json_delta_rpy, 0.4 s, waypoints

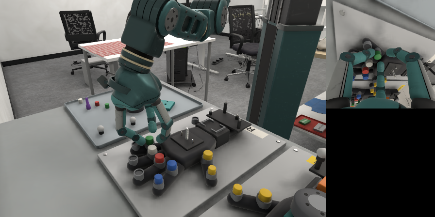R 291 459 60, -17 -11 -98, -83 -52 21, 30, tips 0 -23 152, 20 12 152, -20 12 152. Base. Camera 211 845 332, 12 -88 -47, -99 -12 -3

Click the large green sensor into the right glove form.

{"arm": {"position": {"x": 2.2, "y": 5.2, "z": 7.3}, "rotation": {"roll": 3.9, "pitch": -6.2, "yaw": -0.2}, "grip": 0.12, "thumb": {"thumb_x": 0.0, "thumb_y": 2.6, "thumb_z": 0.4}, "index": {"index_x": -3.7, "index_y": -2.2, "index_z": -0.5}, "middle": {"middle_x": 2.6, "middle_y": -1.1, "middle_z": -0.2}}, "base": {"forward": 0.1, "left": 0.0, "turn_left": 0.0}}
